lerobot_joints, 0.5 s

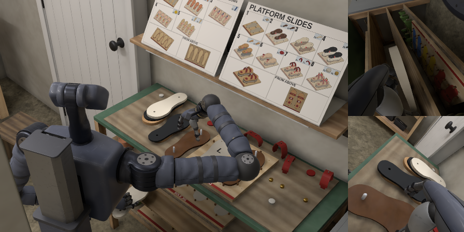R joints 86 66 -75 112 104 -65 -19, 483 -216 870, 0 0 -100, 46 89 0, 91, tips 15 -6 124, 24 100 126, 6 101 126, -10 41 66, -21 39 60. L joints -13 30 -48 103 -142 3 79, 343 22 503, 87 -19 -46, 21 98 0, 47, tips 15 -4 125, 16 -86 126, 7 -45 62, -10 -43 56, -22 -42 51. Torso joints 511. Base. Camera -837 -717 1991, 74 32 -59, 39 -92 -1
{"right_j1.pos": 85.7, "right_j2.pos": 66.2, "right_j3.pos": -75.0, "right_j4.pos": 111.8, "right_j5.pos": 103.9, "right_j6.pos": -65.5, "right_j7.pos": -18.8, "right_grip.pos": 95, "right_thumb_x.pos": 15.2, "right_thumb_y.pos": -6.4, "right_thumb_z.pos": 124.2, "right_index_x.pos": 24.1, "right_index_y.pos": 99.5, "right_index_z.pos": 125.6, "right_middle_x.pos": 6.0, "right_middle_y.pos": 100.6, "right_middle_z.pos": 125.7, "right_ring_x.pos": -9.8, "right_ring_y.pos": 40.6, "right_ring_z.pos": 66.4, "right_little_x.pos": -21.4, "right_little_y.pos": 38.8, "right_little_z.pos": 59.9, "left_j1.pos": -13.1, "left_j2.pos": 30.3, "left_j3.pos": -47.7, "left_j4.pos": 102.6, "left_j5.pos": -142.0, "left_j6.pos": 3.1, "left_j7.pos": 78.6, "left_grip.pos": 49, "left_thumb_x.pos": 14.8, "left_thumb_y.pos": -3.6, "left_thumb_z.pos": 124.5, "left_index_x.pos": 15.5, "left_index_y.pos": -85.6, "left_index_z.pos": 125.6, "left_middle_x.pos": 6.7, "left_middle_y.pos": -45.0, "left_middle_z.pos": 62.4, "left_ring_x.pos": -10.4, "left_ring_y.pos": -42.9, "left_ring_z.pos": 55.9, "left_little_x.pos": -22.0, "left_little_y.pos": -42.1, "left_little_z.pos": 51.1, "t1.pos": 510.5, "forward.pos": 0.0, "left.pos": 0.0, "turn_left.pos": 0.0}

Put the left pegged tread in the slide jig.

{"right_j1.pos": 84.5, "right_j2.pos": 65.7, "right_j3.pos": -75.5, "right_j4.pos": 112.0, "right_j5.pos": 102.5, "right_j6.pos": -64.1, "right_j7.pos": -18.4, "right_grip.pos": 95, "right_thumb_x.pos": 15.2, "right_thumb_y.pos": -7.4, "right_thumb_z.pos": 124.3, "right_index_x.pos": 24.0, "right_index_y.pos": 100.1, "right_index_z.pos": 125.3, "right_middle_x.pos": 6.0, "right_middle_y.pos": 100.4, "right_middle_z.pos": 125.7, "right_ring_x.pos": -9.9, "right_ring_y.pos": 40.6, "right_ring_z.pos": 65.9, "right_little_x.pos": -21.2, "right_little_y.pos": 38.7, "right_little_z.pos": 59.9, "left_j1.pos": -13.0, "left_j2.pos": 30.4, "left_j3.pos": -47.7, "left_j4.pos": 102.6, "left_j5.pos": -142.0, "left_j6.pos": 3.1, "left_j7.pos": 78.6, "left_grip.pos": 34, "left_thumb_x.pos": 16.1, "left_thumb_y.pos": -14.4, "left_thumb_z.pos": 124.9, "left_index_x.pos": 16.0, "left_index_y.pos": -75.1, "left_index_z.pos": 125.5, "left_middle_x.pos": 6.7, "left_middle_y.pos": -45.0, "left_middle_z.pos": 62.4, "left_ring_x.pos": -10.2, "left_ring_y.pos": -42.4, "left_ring_z.pos": 55.9, "left_little_x.pos": -21.5, "left_little_y.pos": -41.7, "left_little_z.pos": 51.1, "t1.pos": 510.5, "forward.pos": 0.1, "left.pos": 0.0, "turn_left.pos": 0.0}
